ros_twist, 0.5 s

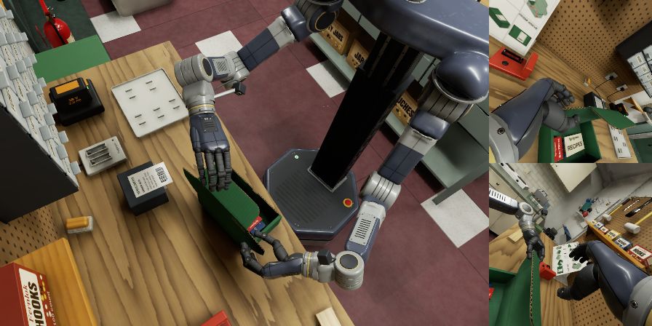R 610 -30 1189, 37 40 -84, 27 82 50, 73, tips 15 4 125, 21 92 125, 4 93 125, -12 94 122, -28 88 109. L 624 115 1049, -5 -98 -21, -98 0 22, 27, tips 15 -25 124, 21 -67 125, 4 -68 125, -12 -67 122, -27 -70 109. Base. Camera 827 245 1899, -35 -32 -88, -73 68 5

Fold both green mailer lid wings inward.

right_twist: {linear: {x: 0.006, y: -0.092, z: 0.015}, angular: {x: 0.30, y: 0.42, z: -0.38}}
right_gripper: {position: 0.034}
right_thumb: {thumb_x: 0.000, thumb_y: 0.034, thumb_z: 0.000}
right_index: {index_x: 0.000, index_y: -0.044, index_z: 0.000}
right_middle: {middle_x: 0.000, middle_y: -0.039, middle_z: 0.000}
right_ring: {ring_x: 0.000, ring_y: -0.039, ring_z: -0.001}
right_little: {little_x: 0.000, little_y: -0.021, little_z: -0.001}
left_twist: {linear: {x: 0.000, y: 0.000, z: 0.000}, angular: {x: 0.00, y: 0.00, z: 0.00}}
left_gripper: {position: 0.018}
left_thumb: {thumb_x: 0.000, thumb_y: -0.002, thumb_z: 0.000}
left_index: {index_x: 0.000, index_y: 0.002, index_z: 0.000}
left_middle: {middle_x: 0.000, middle_y: 0.002, middle_z: 0.000}
left_ring: {ring_x: 0.000, ring_y: 0.000, ring_z: 0.000}
left_little: {little_x: 0.000, little_y: 0.000, little_z: 0.000}
cmd_vel: {linear: {x: 0.000, y: 0.000}, angular: {z: 0.000}}
